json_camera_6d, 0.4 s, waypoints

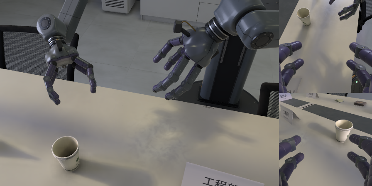R -214 -4 902, 39 87 -29, -91 30 -30, 104, tips 22 -62 176, 22 61 176, -22 61 176, -22 -62 176. L 68 -48 770, -62 54 57, 4 -70 71, 103, tips 22 61 176, 22 -61 176, -22 -61 176, -22 61 176. Camera 773, 0 -71 -70
{"right": {"position": [-0.214, -0.004, 0.902], "rotation": [0.170, -0.382, -0.908, -0.905, 0.303, -0.298], "gripper": 0.104, "thumb": [0.022, -0.062, 0.176], "index": [0.022, 0.061, 0.176], "middle": [-0.022, 0.061, 0.176], "ring": [-0.022, -0.062, 0.176]}, "left": {"position": [0.068, -0.048, 0.770], "rotation": [-0.781, -0.462, -0.419, 0.037, -0.705, 0.709], "gripper": 0.103, "thumb": [0.022, 0.061, 0.176], "index": [0.022, -0.061, 0.176], "middle": [-0.022, -0.061, 0.176], "ring": [-0.022, 0.061, 0.176]}}

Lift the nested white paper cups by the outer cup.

{"right": {"position": [-0.235, 0.109, 0.895], "rotation": [0.035, -0.550, -0.834, -0.983, 0.133, -0.129], "gripper": 0.104, "thumb": [0.022, -0.062, 0.175], "index": [0.022, 0.062, 0.176], "middle": [-0.022, 0.062, 0.176], "ring": [-0.022, -0.062, 0.176]}, "left": {"position": [0.019, -0.024, 0.782], "rotation": [-0.697, -0.591, -0.406, 0.179, -0.692, 0.699], "gripper": 0.103, "thumb": [0.022, 0.061, 0.176], "index": [0.022, -0.061, 0.175], "middle": [-0.022, -0.061, 0.175], "ring": [-0.022, 0.061, 0.175]}}
